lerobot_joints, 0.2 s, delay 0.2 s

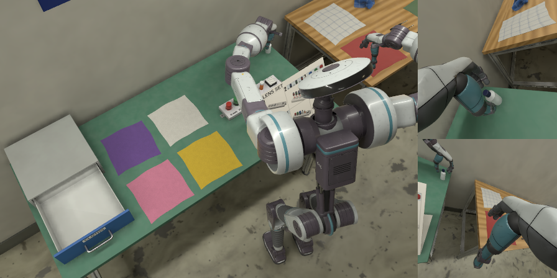R joints 69 107 -50 131 70 -52 47, 517 -503 281, 0 0 -100, 99 -15 0, 119, tips 21 -14 152, 30 130 154, 6 130 155. L joints 104 2 -96 44 82 -42 9, 959 -154 82, 1 1 -100, -80 59 0, 57, tips 21 -19 153, 30 -97 154, 6 -97 154. Torso joints 475. Base. Camera -620 606 1742, 52 -11 -85, -28 -96 -5
{"right_j1.pos": 69.5, "right_j2.pos": 106.7, "right_j3.pos": -50.0, "right_j4.pos": 130.8, "right_j5.pos": 70.3, "right_j6.pos": -52.5, "right_j7.pos": 47.3, "right_grip.pos": 100, "right_thumb_x.pos": 21.3, "right_thumb_y.pos": -13.6, "right_thumb_z.pos": 151.9, "right_index_x.pos": 29.9, "right_index_y.pos": 129.6, "right_index_z.pos": 153.6, "right_middle_x.pos": 5.8, "right_middle_y.pos": 130.3, "right_middle_z.pos": 154.5, "left_j1.pos": 103.7, "left_j2.pos": 2.4, "left_j3.pos": -96.1, "left_j4.pos": 44.0, "left_j5.pos": 81.7, "left_j6.pos": -41.6, "left_j7.pos": 8.9, "left_grip.pos": 48, "left_thumb_x.pos": 21.1, "left_thumb_y.pos": -19.2, "left_thumb_z.pos": 153.5, "left_index_x.pos": 29.7, "left_index_y.pos": -97.0, "left_index_z.pos": 154.3, "left_middle_x.pos": 5.8, "left_middle_y.pos": -97.0, "left_middle_z.pos": 154.3, "t1.pos": 474.8, "forward.pos": 0.0, "left.pos": 0.0, "turn_left.pos": 0.0}

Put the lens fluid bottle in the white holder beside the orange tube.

{"right_j1.pos": 69.6, "right_j2.pos": 106.8, "right_j3.pos": -49.9, "right_j4.pos": 130.8, "right_j5.pos": 70.5, "right_j6.pos": -52.5, "right_j7.pos": 47.2, "right_grip.pos": 100, "right_thumb_x.pos": 21.2, "right_thumb_y.pos": -13.5, "right_thumb_z.pos": 151.9, "right_index_x.pos": 30.0, "right_index_y.pos": 129.5, "right_index_z.pos": 153.6, "right_middle_x.pos": 5.7, "right_middle_y.pos": 130.2, "right_middle_z.pos": 154.5, "left_j1.pos": 102.9, "left_j2.pos": 1.7, "left_j3.pos": -97.4, "left_j4.pos": 42.5, "left_j5.pos": 82.5, "left_j6.pos": -39.8, "left_j7.pos": 8.3, "left_grip.pos": 49, "left_thumb_x.pos": 21.2, "left_thumb_y.pos": -19.0, "left_thumb_z.pos": 153.5, "left_index_x.pos": 29.6, "left_index_y.pos": -96.4, "left_index_z.pos": 154.3, "left_middle_x.pos": 5.8, "left_middle_y.pos": -96.2, "left_middle_z.pos": 154.2, "t1.pos": 473.6, "forward.pos": 0.1, "left.pos": 0.0, "turn_left.pos": 0.0}
